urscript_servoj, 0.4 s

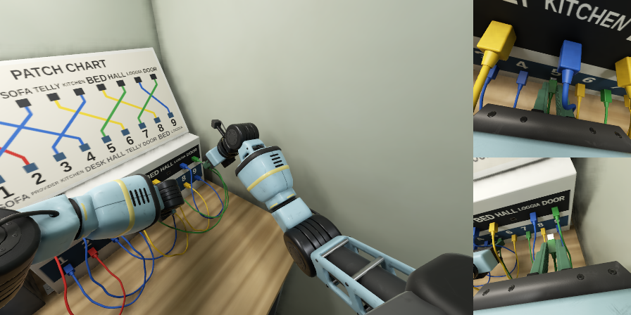R joints 67 5 -12 71 28 -80 -18, 704 -153 196, 57 36 -74, 53 -85 0, 15. L joints 104 -5 -126 54 -114 66 -73, 661 67 82, 56 35 -75, 53 -85 0, 15. Torso joints 483. Base. Head -22 34. Camera 139 -33 604, 77 -31 -56, -37 -93 0
servoj([1.1689, 0.0860, -0.2108, 1.2340, 0.4951, -1.3951, -0.3110]) # right
rq_move(220) # right
servoj([1.8213, -0.0913, -2.2047, 0.9363, -1.9854, 1.1468, -1.2698]) # left
rq_move(220) # left
set_torso([0.483])
set_base([0.000, 0.000, 0.0000])
set_head([-0.3802, 0.5917])

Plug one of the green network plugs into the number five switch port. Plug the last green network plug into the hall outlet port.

servoj([1.1734, 0.0844, -0.2113, 1.2223, 0.4952, -1.3903, -0.3138]) # right
rq_move(255) # right
servoj([1.8030, -0.0954, -2.2055, 0.8738, -1.9864, 1.1203, -1.3103]) # left
rq_move(255) # left
